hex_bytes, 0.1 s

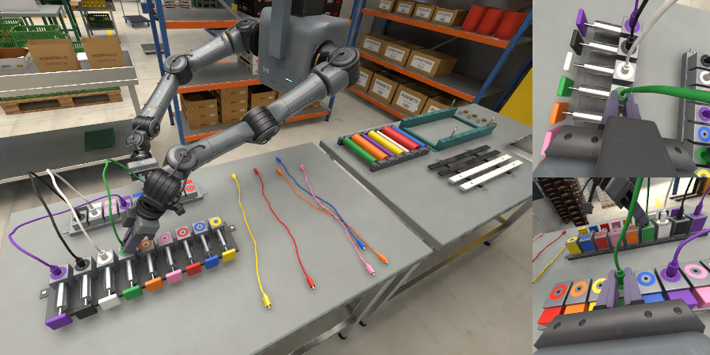R -344 612 604, 43 34 -83, -89 0 -46, 14. L -324 597 389, -51 82 -26, -46 0 89, 14. Base. Camera 678, 5 65 76, 100 -7 0

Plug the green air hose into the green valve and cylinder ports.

7ED7FB8038057F0808FF87ED8048127FA7EF7FEFFD800800800
